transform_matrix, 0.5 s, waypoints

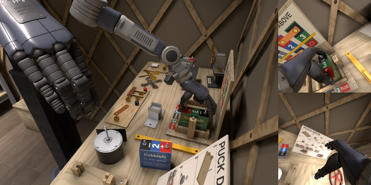R 439 -349 416, 1 1 -100, 95 -30 1, 96, tips 15 -12 123, 21 106 124, 4 106 125, -13 107 122, -28 104 102. L 626 26 105, 1 -5 -100, -100 1 -1, 96, tips 16 9 123, 23 -105 124, 6 -105 126, -10 -42 56, -22 -42 51. Base. Camera 642 -533 574, -32 75 -57, 93 36 -5
right matrix: 0.303 0.953 0.008 0.439 0.953 -0.303 0.007 -0.349 0.009 0.006 -1.000 0.416; gripper: 0.096; thumb: 0.015 -0.012 0.123; index: 0.021 0.106 0.124; middle: 0.004 0.106 0.125; ring: -0.013 0.107 0.122; little: -0.028 0.104 0.102
left matrix: -0.009 -1.000 0.008 0.626 -0.999 0.009 -0.050 0.026 0.050 -0.009 -0.999 0.105; gripper: 0.096; thumb: 0.016 0.009 0.123; index: 0.023 -0.105 0.124; middle: 0.006 -0.105 0.126; ring: -0.010 -0.042 0.056; little: -0.022 -0.042 0.051
base: 0.000 0.000 0.000

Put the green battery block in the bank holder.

right matrix: 0.303 0.953 0.007 0.439 0.953 -0.303 0.008 -0.349 0.010 0.005 -1.000 0.415
left matrix: -0.010 -1.000 0.010 0.626 -0.999 0.009 -0.049 0.026 0.049 -0.010 -0.999 0.130; gripper: 0.081; thumb: 0.016 -0.001 0.125; index: 0.022 -0.094 0.126; middle: 0.006 -0.099 0.126; ring: -0.010 -0.042 0.057; little: -0.021 -0.041 0.052
